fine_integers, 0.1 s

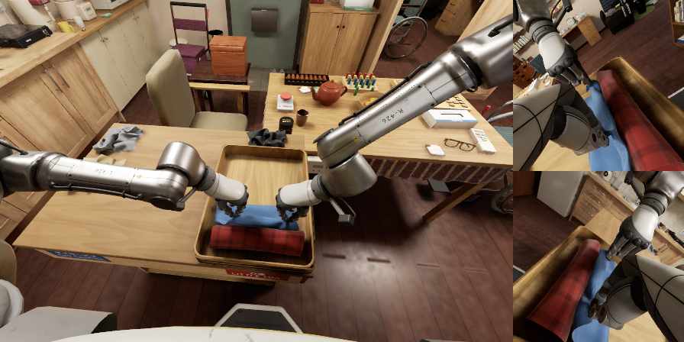R 411 -67 88, 0 0 -100, 9 100 0, 0, tips 17 41 134, 18 55 135, 7 49 68, -11 47 60. L 416 90 86, 0 0 -100, -5 100 0, 0, tips 17 -42 135, 18 -56 136, 7 -49 67, -11 -46 60. Base. Camera 132 6 638, 63 4 -78, 7 -100 0
41126,-6694,8762,1492,31368,5,0,1696,4105,13437,1848,5529,13542,705,4857,6784,-1077,4684,6020,41631,8977,8648,-759,31365,-11,0,1707,-4218,13518,1781,-5620,13582,689,-4856,6745,-1082,-4623,5993,0,0,0

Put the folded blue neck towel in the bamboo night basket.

41386,-6737,8650,1491,31369,-7,0,2142,7900,11483,2532,1980,11404,709,4777,6797,-1076,4690,6018,41841,8943,8526,-761,31363,-6,0,2208,-8228,11416,2572,-1896,11394,689,-4857,6735,-1080,-4627,5986,2,23,0
